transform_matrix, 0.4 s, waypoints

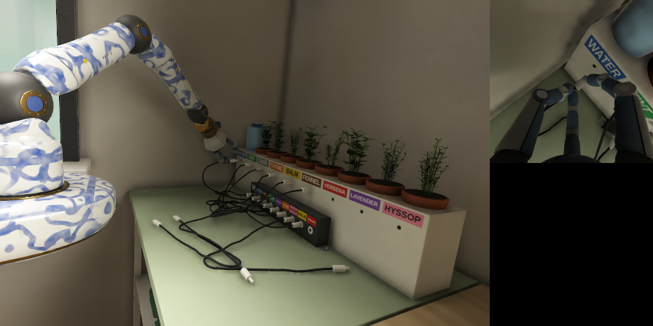R 656 388 132, 62 33 -72, 42 -91 -6, 18, tips 0 -5 147, 31 18 147, -8 8 147. Base. Camera 214 -677 321, 44 88 -17, 90 -43 8
matrix: 0.669 0.415 0.617 0.656 0.261 -0.908 0.328 0.388 0.696 -0.058 -0.716 0.132; gripper: 0.018; thumb: 0.000 -0.005 0.147; index: 0.031 0.018 0.147; middle: -0.008 0.008 0.147
base: 0.000 0.000 0.000

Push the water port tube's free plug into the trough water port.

matrix: 0.667 0.412 0.621 0.662 0.252 -0.909 0.332 0.389 0.701 -0.064 -0.710 0.133; gripper: 0.003; thumb: 0.000 0.001 0.144; middle: -0.001 0.000 0.143
